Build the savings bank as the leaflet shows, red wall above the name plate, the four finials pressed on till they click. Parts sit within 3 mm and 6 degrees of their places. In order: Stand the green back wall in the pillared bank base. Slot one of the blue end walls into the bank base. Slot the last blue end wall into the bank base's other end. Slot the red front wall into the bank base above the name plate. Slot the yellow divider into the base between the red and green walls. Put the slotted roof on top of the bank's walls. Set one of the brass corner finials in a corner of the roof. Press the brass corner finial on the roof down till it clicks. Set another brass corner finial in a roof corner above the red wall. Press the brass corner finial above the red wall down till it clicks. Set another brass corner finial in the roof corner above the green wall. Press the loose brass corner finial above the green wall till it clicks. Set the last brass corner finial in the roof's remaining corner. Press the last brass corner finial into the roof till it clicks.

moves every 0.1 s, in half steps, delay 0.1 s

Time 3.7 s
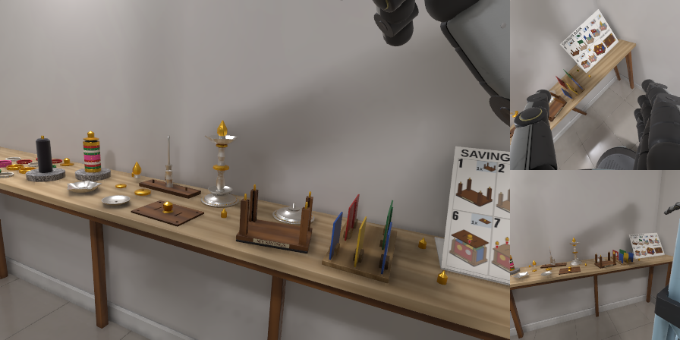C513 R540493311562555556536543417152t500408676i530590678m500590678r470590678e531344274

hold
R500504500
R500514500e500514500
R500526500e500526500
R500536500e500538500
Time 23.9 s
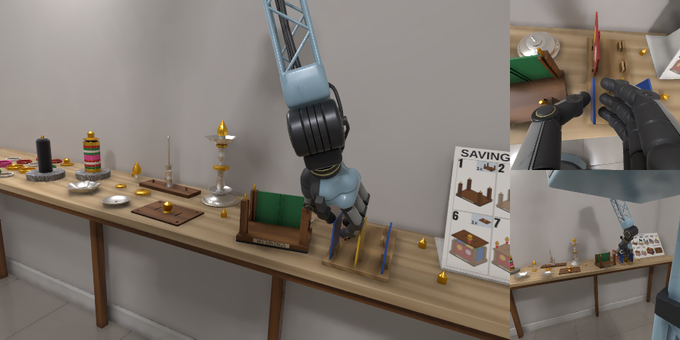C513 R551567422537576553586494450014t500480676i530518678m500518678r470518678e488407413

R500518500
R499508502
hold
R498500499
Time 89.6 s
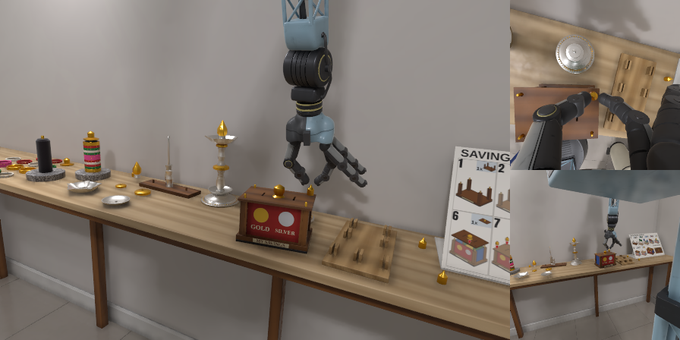C513 R539550451517595527596491472009t500482676i530621660m500515678r470622659e500380391

Rt500505500m500494500
Rt500505500m500494500
Rt500505500
Rt500503499i500503497m500495498
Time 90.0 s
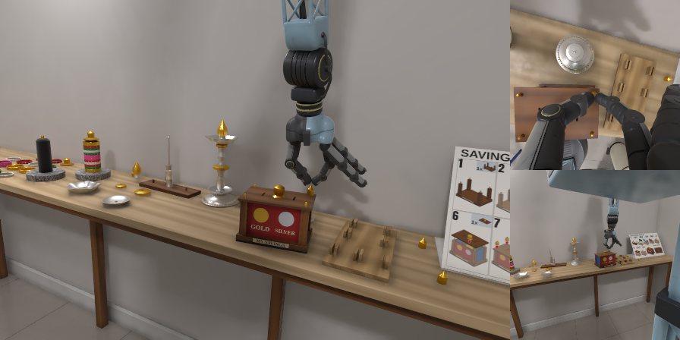C513 R539550451517595527596491472000t500488676i530621660m500509679r470622660e500380391

Rt500514494i500501499m500478489r500500499
R500502500t500510495i500492507m500483492r500491507
R500508500t500504499i500488509m500493498r500489509
R500514500t500502499i500493505m500496498r500494505
R501516498t500500499i500500499m500499499r500501499
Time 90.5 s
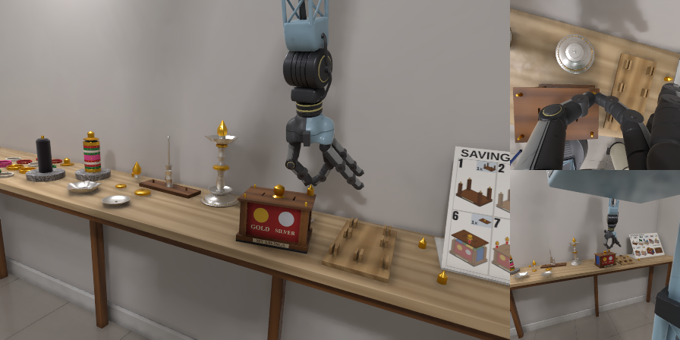C513 R539551451517595527596491472000t500490675i530613666m500505677r470612667e500380392

R499522497t500502499i500508494m500496498r500505496
R498526499i500511492r500507494
R498530499499500502500i500511492r500509493
R498536499i500509493
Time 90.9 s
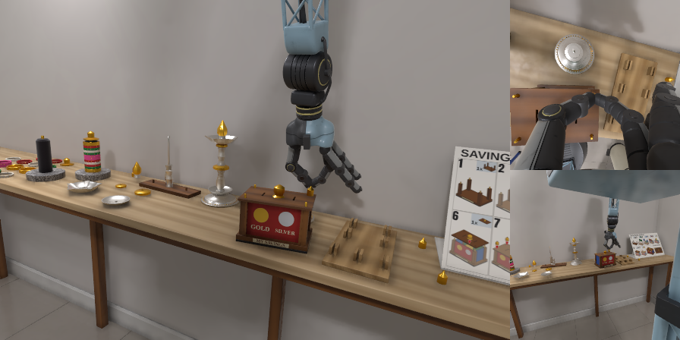C513 R539552451517594528595491472000t500490674i530611668m500506676r470611668e500382392

R498540499
R498540499
R497540498
hold
